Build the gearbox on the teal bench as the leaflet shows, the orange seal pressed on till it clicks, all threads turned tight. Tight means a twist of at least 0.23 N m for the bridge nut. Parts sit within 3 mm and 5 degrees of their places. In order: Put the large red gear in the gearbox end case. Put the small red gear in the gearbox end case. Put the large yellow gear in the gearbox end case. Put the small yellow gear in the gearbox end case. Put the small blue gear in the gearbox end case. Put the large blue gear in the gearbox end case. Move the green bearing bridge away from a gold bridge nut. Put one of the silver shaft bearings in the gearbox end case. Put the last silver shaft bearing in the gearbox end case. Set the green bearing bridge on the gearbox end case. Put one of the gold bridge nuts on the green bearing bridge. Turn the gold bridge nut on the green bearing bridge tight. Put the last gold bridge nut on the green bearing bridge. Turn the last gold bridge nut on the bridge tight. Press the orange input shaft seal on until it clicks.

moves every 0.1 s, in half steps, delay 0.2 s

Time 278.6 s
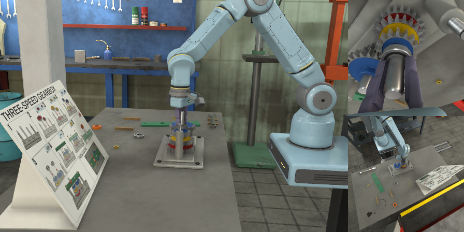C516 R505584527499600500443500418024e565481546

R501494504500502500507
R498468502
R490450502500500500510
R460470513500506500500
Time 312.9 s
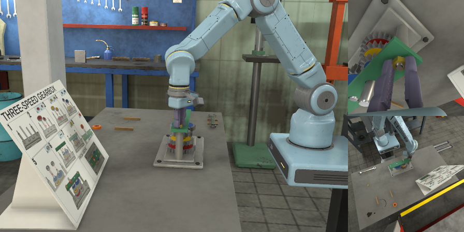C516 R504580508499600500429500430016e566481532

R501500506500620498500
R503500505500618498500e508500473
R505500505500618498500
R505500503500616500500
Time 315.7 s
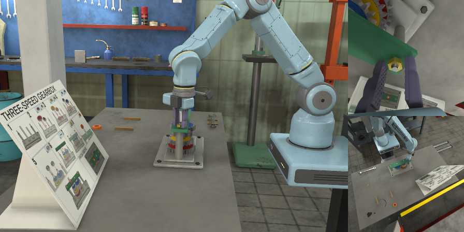C516 R508580507500600500575501434027e563482544

R500502510500392500500e491512535
R498500511500394500500e490512535
R494500512498394500500e488514536
R492500510498394500500e487516534
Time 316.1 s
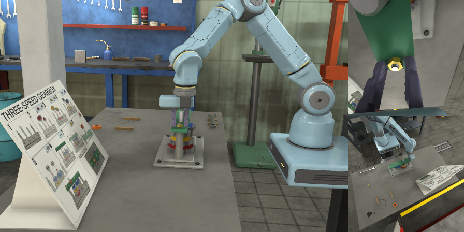C516 R509580510500600500599500511027e561485553

R491500506500396500500e484520530
R491500504500410500500e482522531
R495500503500448500500e489516523
hold
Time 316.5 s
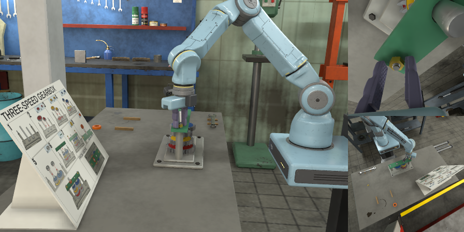C516 R507580512500600500562500578027e558488560

hold
hold
R499500496500500500481
R498500492500506500500
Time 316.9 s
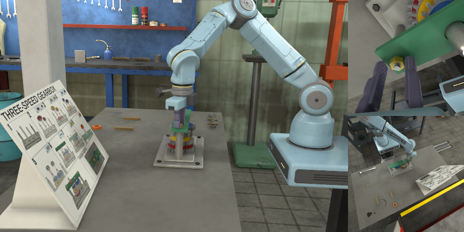C516 R506580512500600500542500591027e556490563

R498502492500542500500e509484469
R503500495500584500500
R504500491500604500500
R502500491500608500500
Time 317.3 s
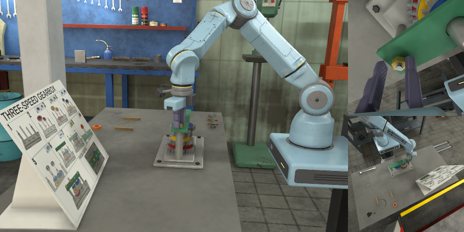C516 R506580512500600500554500584027e557489560

R500500492500608500500
R498500492500608500500
R498500492502610500500
R496500493502610500500
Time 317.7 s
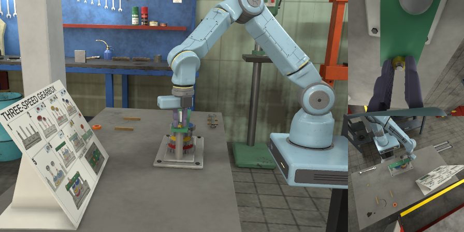C516 R507580510500600500598500521016e560485553

R497500495502612500500
R495500495502614500500
R495500495502614500500
R493500497502612500500
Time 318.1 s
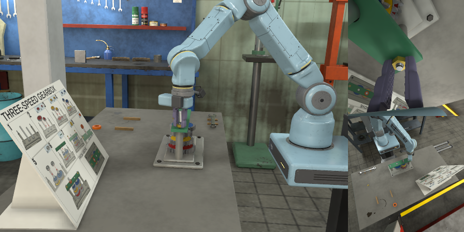C516 R507580508500600500581500442016e563483545

R494500499502614500500
R494500499502614500500e506498472
R494500501502618500500
R495500503500620498500
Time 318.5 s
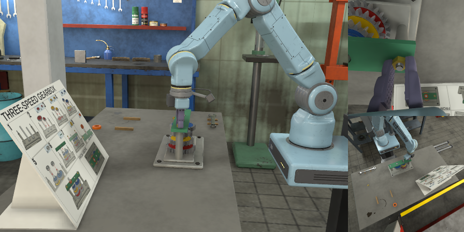C516 R505580508500600500510500401016e565482538

R495500503500618498500
R497500505502620498500
R499500504502618500500
R499500506500616500500
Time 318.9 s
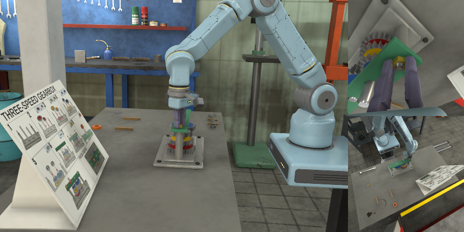C516 R504580508500600500429500430016e566482531

R501500506500618498500
R503500505500620498500
R503500505500618500500
R505500503500618500500e512502471
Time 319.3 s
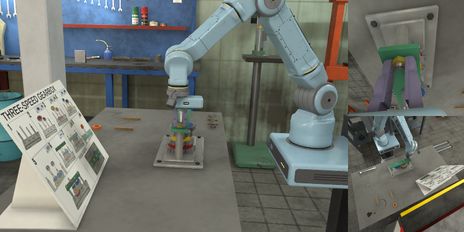C516 R503580510500600500401500511016e568482524

R505500503500608500511
R502500500500566500500
hold
R502500498
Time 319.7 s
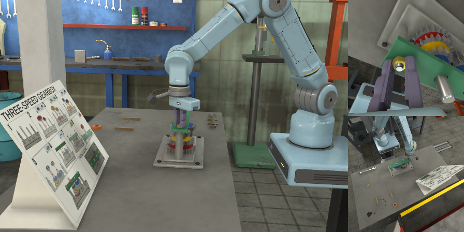C516 R504580511500600500436500577016e571482517

R500500498500488500500
R494500499500444500500
R487500499498402498500
R488500494498384498500
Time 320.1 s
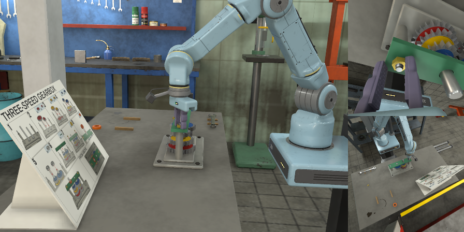C516 R504580512500600500451500587027e571482516

R494500491500380500500
R497500486500380502500
R499500488498382500500
R503500487500380500500
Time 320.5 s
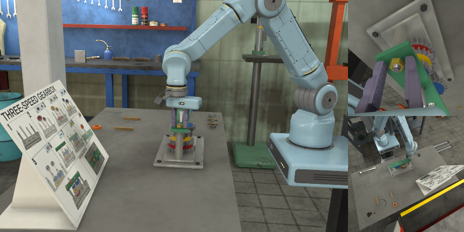C516 R502580510500600500403500523027e568482523

R506500488500380500500
R510500490500382500500
R510500491500384500500
R513500493500382500500e492500539
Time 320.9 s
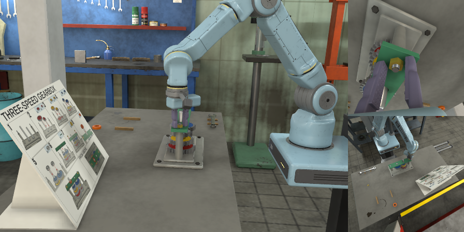C516 R503580508500600500421500439027e566482529

R514500497500382500500e491500541
R513500503498382500500e494500536
R513500503498382500500e495500534
R512500506500384500500e493502534
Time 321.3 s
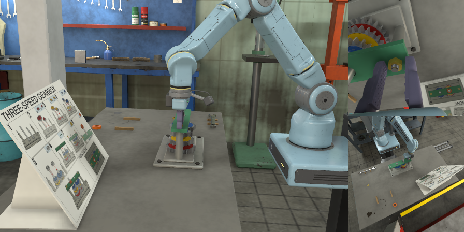C516 R505580506500600500497500400027e564482537

R510500508500386500500
R509500510500388500500
R507500511500388500500
R505500511500390500500
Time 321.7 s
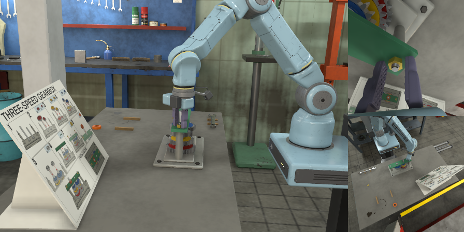C516 R508580507500600500575500434027e563482544

R501500512498390500500
R497500513498394500500
R495500513500394500500
R494500510500394500500
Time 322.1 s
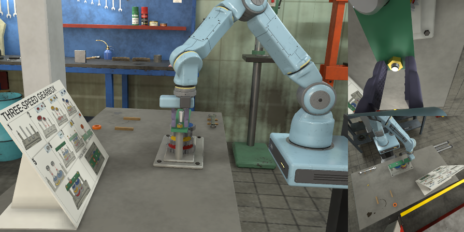C516 R509580510500600500599500511027e561484552

R491500506500396500500
R491500504500408500500
R494500501500448500500
hold
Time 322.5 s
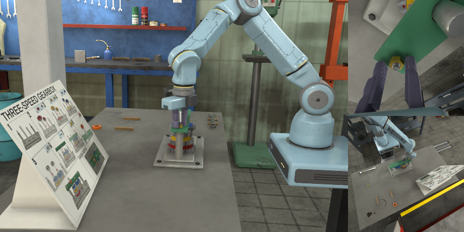C516 R507580512500600500562500578027e559487559

R500500500500498498500
hold
hold
R499500496500502500481
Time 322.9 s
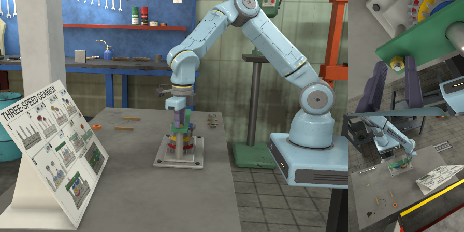C516 R506580512500600500542500591027e557488560

R497502495498510502500e498504500
R499502496500546502500
R503500495500586500500
R503500495500604500500
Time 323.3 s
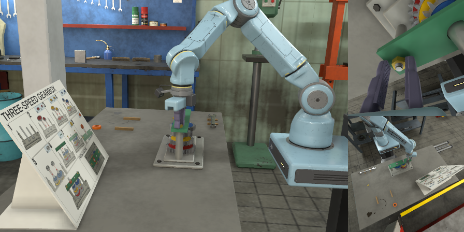C516 R506580512500600500545500589017e557489560

R503500493500610500500
R501500494500608500500
R499500494502608500500
R499500494502608500500e507492470
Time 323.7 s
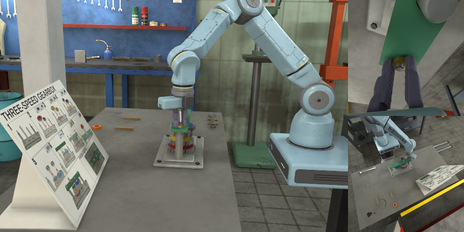C516 R507580511500600500592500539016e560486555

R496500493502610500500
R495500495500612500500
R493500495500612500500
R493500495502614500500
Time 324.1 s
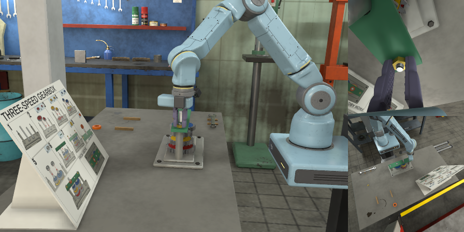C516 R507580509500600500591500459016e562483548

R491500498502616498500
R492500500500618500500
R490500502500618500500
R491500504502618500500
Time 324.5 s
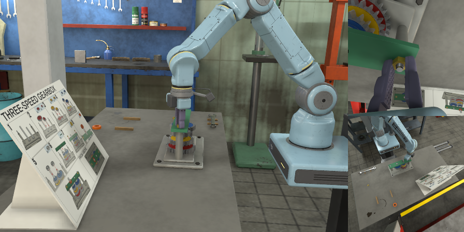C516 R506580508500600500529500404016e564482540

R493500506502618498500
R493500506502618498500
R495500507502616500500
R496500509502616500500e506500474
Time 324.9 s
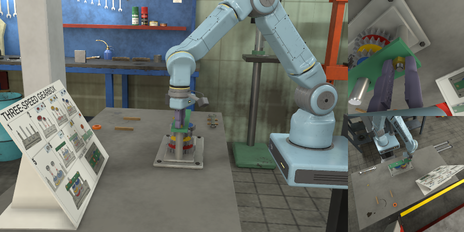C516 R504580508500600500443500418016e566482532

R498500509500618500500
R500500510500620500500
R502500510502620500500
R504500507502618498500
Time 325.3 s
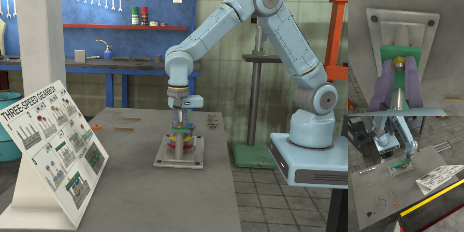C516 R503580510500600500400500491016e568482526

R506500507500618498500
R505500505500604500511
R503500503500558500500
hold
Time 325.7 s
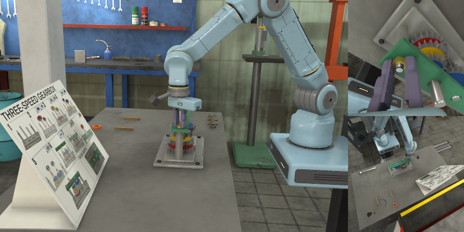C516 R504580511500600500431500572016e570482518

R502500500500502500500
R498500498500484500500
R492500500500440500500
R488502501500400500500
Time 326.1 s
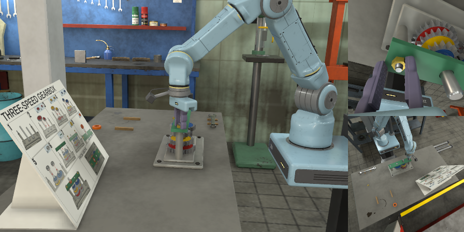C516 R504580512500600500452500588027e571483516

R489500496500384500500
R493500489500382500500
R497500486500384500500e486500538
R499500486498384500500
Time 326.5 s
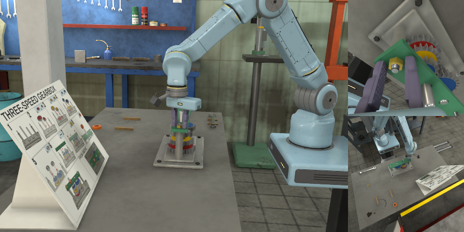C516 R502581511500600500409500542027e568483521

R503498487498382500500
R508500488500380500500
R510500490500382500500
R511500493500382500500
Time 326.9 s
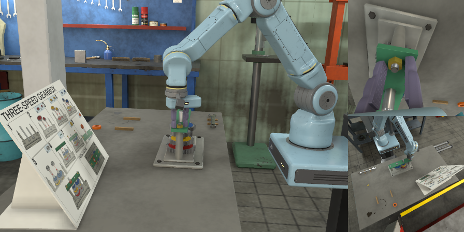C516 R502581508500600500410500457027e566483529

R513500495500382500500
R514500497500382500500
R513500501500382500500
R513500503498382500500
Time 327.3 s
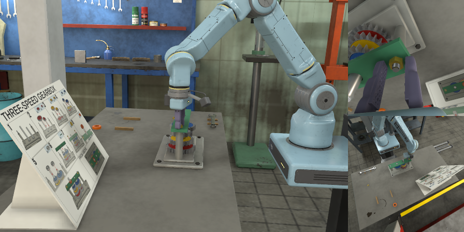C516 R504580507500600500478500403027e564482535

R512500506498386500500
R510500508500388500500
R509500510500386500500
R507500513500388500500e489508543
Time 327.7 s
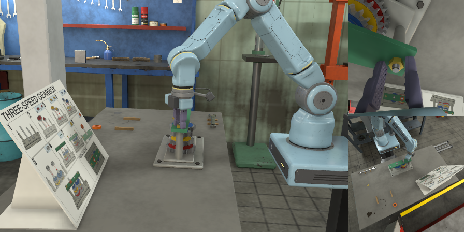C516 R507581507500600500560500420027e563482542

R503500514498392500500
R499500513498390500500
R498500511500392500500
R496500511500392500500
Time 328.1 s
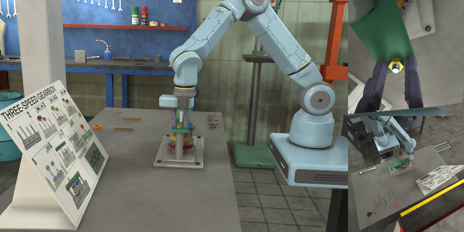C516 R508580510500600500600500492027e561484551

R492502510498394500500
R489500507498396500500
R491500504500414500500
R496500501500452500500
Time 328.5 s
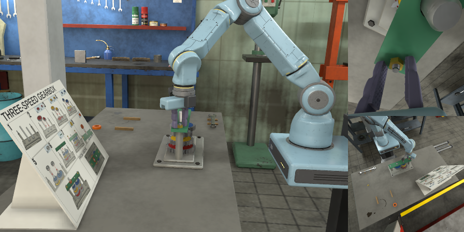C516 R507581512500600500575500566027e559487558

hold
R500500500
hold
R500500500500500500481
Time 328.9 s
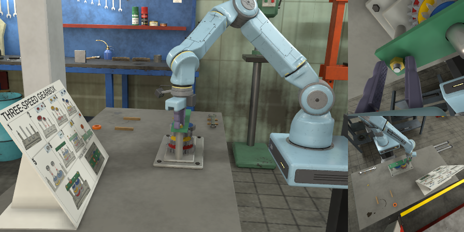C516 R506581512500600500542500591027e557489561

R497500497500496500500
R499500494500510500500
R503500495502552500500e511484469
R505500495502590500500
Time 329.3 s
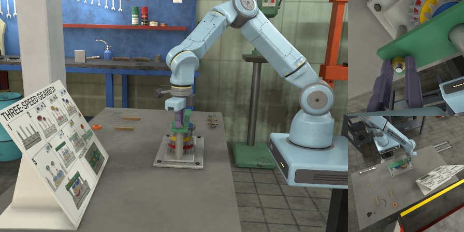C516 R506581512500600500542500591017e557489561

R505500495500604500500
R503500493500608500500
R503500493500610500500
R500500492502610500500
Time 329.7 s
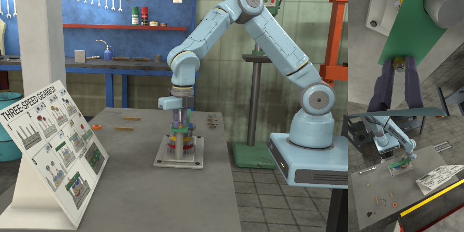C516 R507581511500600500588500547016e560486555

R498500492502610500500
R496500493502612500500
R495500495500610500500
R493500495500610500500
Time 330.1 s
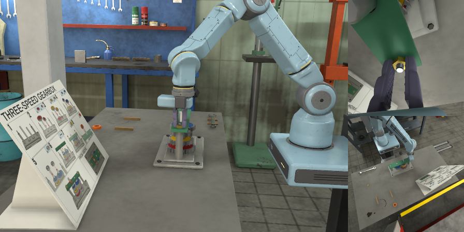C516 R507581509500600500594500466016e562483547

R493500495502612500500
R491500498502612500500
R492500500502612500500
R490500502500612500500
